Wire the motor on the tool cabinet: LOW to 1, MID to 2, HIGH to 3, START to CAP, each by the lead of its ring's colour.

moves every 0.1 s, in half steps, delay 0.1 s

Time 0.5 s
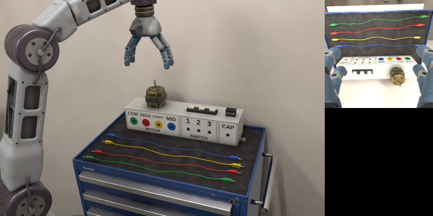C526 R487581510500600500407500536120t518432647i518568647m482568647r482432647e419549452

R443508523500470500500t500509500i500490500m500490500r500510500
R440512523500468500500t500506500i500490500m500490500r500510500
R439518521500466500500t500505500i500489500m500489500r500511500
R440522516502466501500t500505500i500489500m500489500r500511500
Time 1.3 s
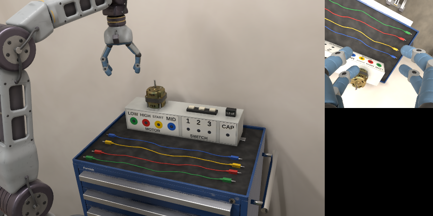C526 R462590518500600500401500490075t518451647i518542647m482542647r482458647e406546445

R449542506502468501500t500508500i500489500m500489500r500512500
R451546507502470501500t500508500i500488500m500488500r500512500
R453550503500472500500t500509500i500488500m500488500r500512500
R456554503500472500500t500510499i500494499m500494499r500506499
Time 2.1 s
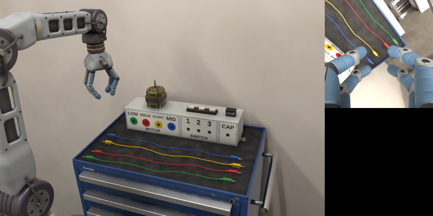C526 R443612519501600500414500449031t518475647i518522647m482522647r482478647e398545437

R468562498501476503500t500503500i500499500m500499500r500501500
R469564500500478500500t500504501r500497501
R471566498500478500500t500500501
R473568497500478500500
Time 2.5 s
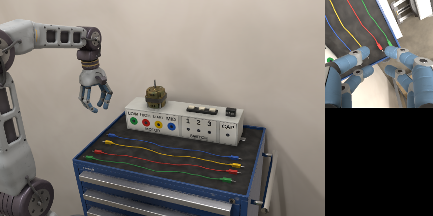C526 R436626519500600500424500435024t518478647i518519646m482519646r482481646e397545435

R476568497500480500500
R479568496500480500500
R482568495500482500500
R481570497502482501500
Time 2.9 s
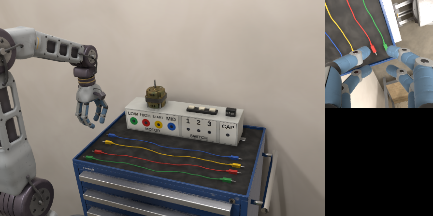C526 R431640518500600500435500424026t518479646i518520647m482520647r482479647e397545436

R482572498502482501500
R486572496500484500500
R488570497500486500500
R489564498500486500500
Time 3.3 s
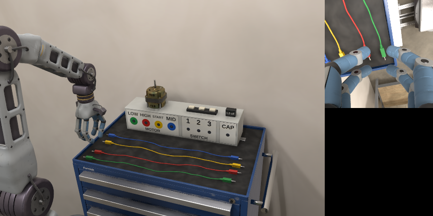C526 R427656518500600500445500416026t518479646i518520647m482520647r482479647e399545441

R494552498500490500500
R497534498500494500500
R498518499
R500506500500498500500
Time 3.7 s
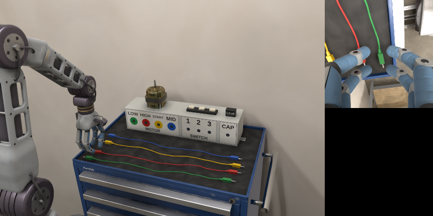C526 R426666518500600500451500413026t518479646i518520647m482520647r482479647e401546447

hold
hold
R500504500
R500520500492500505500
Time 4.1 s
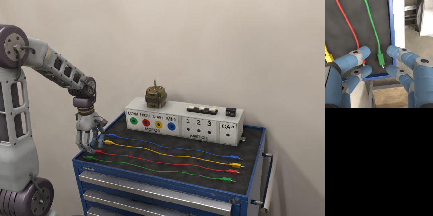C526 R426666518500600500452500413026t518479646i518520647m482520647r482479647e401546447

R500536500484500511500
R499542502485500509500
R498536499490500505500
R500526500
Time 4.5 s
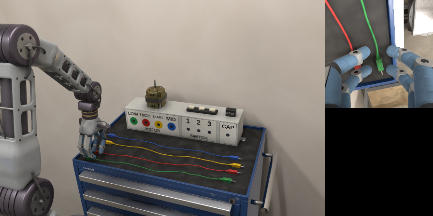C526 R426673517494599490452489413026t518479646i518520647m482520647r482479647e404548456

R500518500
R500510500
hold
hold
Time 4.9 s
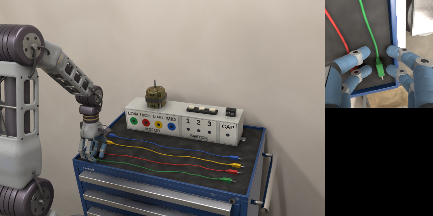C526 R426677517494599489452487413026t518479646i518520647m482520647r482479647e406549460

hold
R500500500507500497500t500503500i500496500m500496500r500504500
R499502502512500493500t500505500i500495500m500495500r500505500
R499502502514500492500i500494500m500494500r500505500
R501504503514500492500t500504500i500494500m500494500r500505500
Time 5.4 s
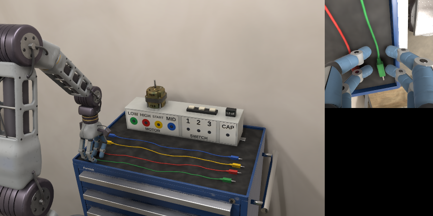C526 R426677518496600494452493413020t518482646i518518647m482518647r482482647e405549458

Rt500504500i500494500m500494500r500505500
R500502500t500504500i500494500m500494500r500505500
Rt500504501i500494500m500494500r500506500
R501502498t500504500i500494499m500499499r500501499
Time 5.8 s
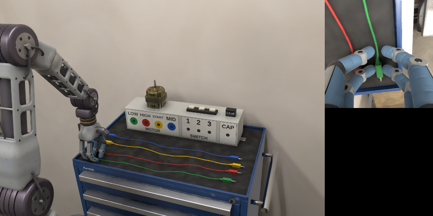C526 R426677518500600500452500413008t518487646i518511647m482512647r482486647e404548455

Rt500505500i500495500
Rt500506500r500500499
R500502500t500505500i500495500
Rt500506500i500494500
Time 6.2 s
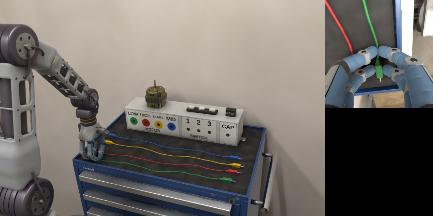C526 R426677518499600500452500413000t518492647i518506647m482513647r482486647e404548456

Rt500507499i500494499
Rt500510496i500487494m500489496r500511496
Rt500525485i500466477m500468482r500532482
Rt500536473i500452458m500454465r500547466
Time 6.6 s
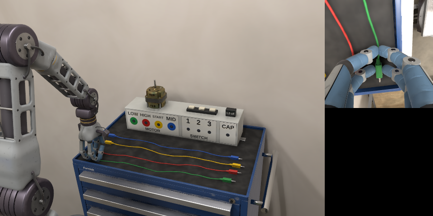C526 R426677518500600500452500413000t518494648i518505648m482511646r482488646e404548455

Rt500538469i500449451m500451459r500549460
Rt500537471
hold
R500500500
R502486501500502500500
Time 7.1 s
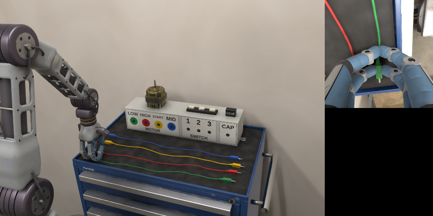C526 R426677518500600500452500413000t518496647i518505648m482509646r482489646e404548456

R507470507500510500500
R522462521501530498500
R536464537500552500500
R541472543500564500500
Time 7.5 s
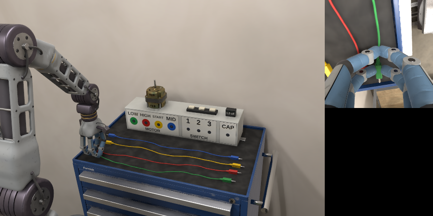C526 R428672520500600500443500418000t518497647i518505648m482509646r482489646e404547454

R541482543500570500500
R537490542500572500500
R534492543498572499500
R534494543499570497500
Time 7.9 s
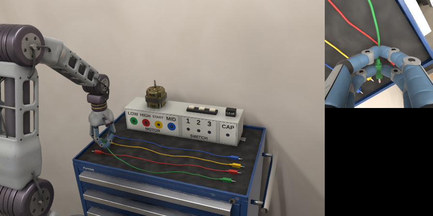C526 R437668529499600500410499456000t518497647i518505648m482509646r482489646e407549459

R535496546501570498500
R536498551500570500500
R537500557500570500500
R540504563501560498500
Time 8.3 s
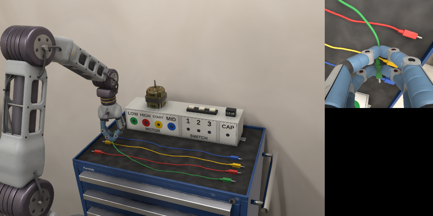C526 R445667541500600500401500513000t519497647i518505648m482509646r482489646e413554470

R542504565501544498500
R533504552500524500500
R519504533
R508502517
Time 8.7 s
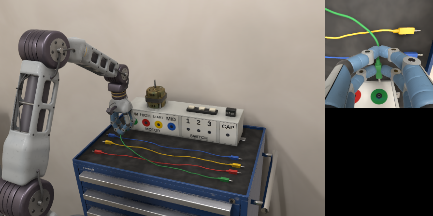C526 R453667553500600499408500539000t519497646i518505648m482509646r482489646e418559479

hold
hold
hold
R505500515500502500500
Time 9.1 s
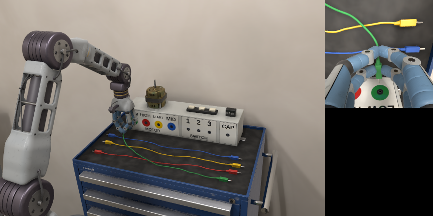C526 R454667554500600500408500539000t519497646i518505648m482509646r482489646e418559480

R511500528
R511500528500502500500
R507500519
R504500512
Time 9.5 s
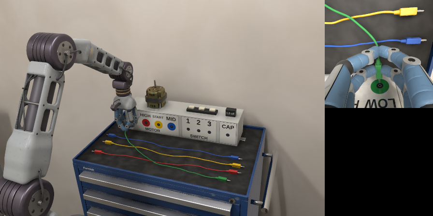C526 R455667559500600500409500541000t519497646i518505648m482509646r482489646e420561483

R504500509
R504498509
R504498509
hold
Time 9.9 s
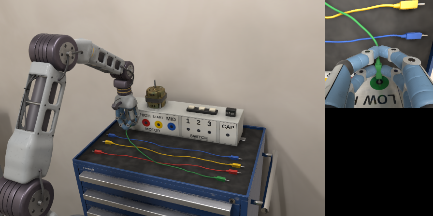C526 R456667561500600500409500541000t519497646i518505648m482509646r482489646e420562485

hold
hold
R505498510
R509498520
R509500523
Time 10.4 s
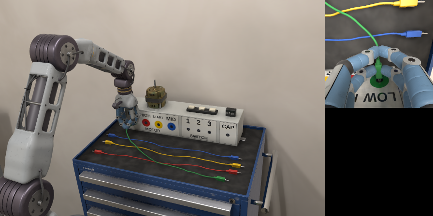C526 R457667562500600499409500541000t519497646i518505648m482509646r482489646e421563485

R508498521
R506500516
R504500512
R503500507
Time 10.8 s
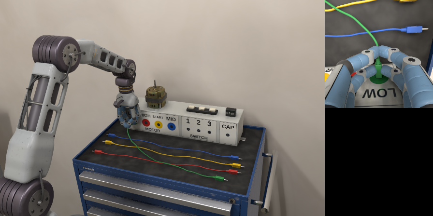C526 R457667564499600499409500541000t519497646i518505648m482509646r482489646e422564487

R500500500
R500500500
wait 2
Rt500532475i500453458m500456465r500545466
R501498503t500513489i500475481m500476485r500525485
Rt500488499i500507497m500505499r500497499
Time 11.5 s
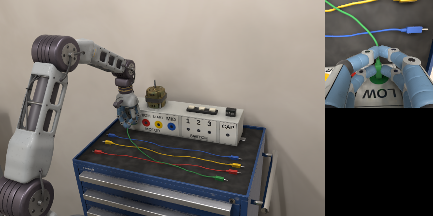C526 R457667563500600500409500541000t519496646i518505648m482510646r482489646e421564487

R502494501t500479501i500521500m500516501r500486501
R500480496t500481502i500521501m500518501r500485501
R504466483500502500500m500514501r500487501
R522464455500510500500i500506500m500505500r500495500
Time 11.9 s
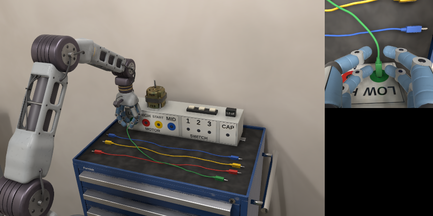C526 R457665563500600500409500541025t518478646i518519646m482521646r482479646e421563486

R545470429500522500500
R561478415500532500500m500499500r500501500
R567486417500538500500m500499500
R569490421500542500500
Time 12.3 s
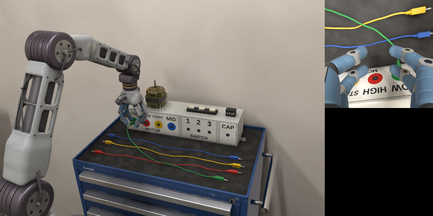C526 R465659550500600500415500553035t518474647i518525646m482527646r482474646e422558476

R570494424498544499500
R571496426498546499500
R572498427498550499500
R571500429498552499500
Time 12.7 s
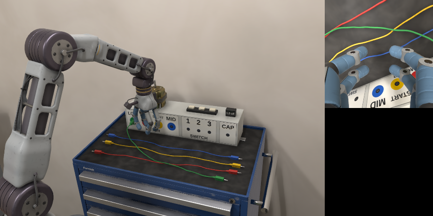C526 R482657531500600500441499580035t518474647i518525646m482526646r482474646e427555466

R573502430498552499500
R573502430500552500500
R575504431500552500500
R576506432498550499500
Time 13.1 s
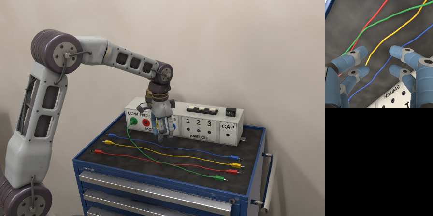C526 R496657518499600500471500596035t518474647i518525646m482526646r482474646e431556462

R576508432498550499500
R577508431498548499500
R580512430498546499500
R580516430498542499500
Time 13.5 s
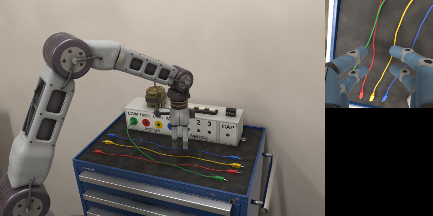C526 R513659503499600500508500600035t518474647i518525646m482526646r482474646e439558459

R580518430500538500500
R576522432501532498500
R569526437499524497500
R549524453498514499500
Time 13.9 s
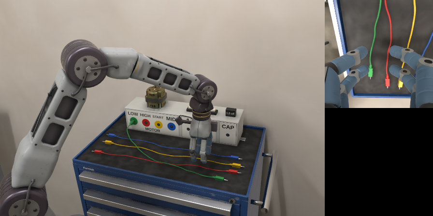C526 R530663488499600501536500593035t518474647i518525646m482526646r482474646e450563455

R530520472
R512510489
R504504498
R500500500
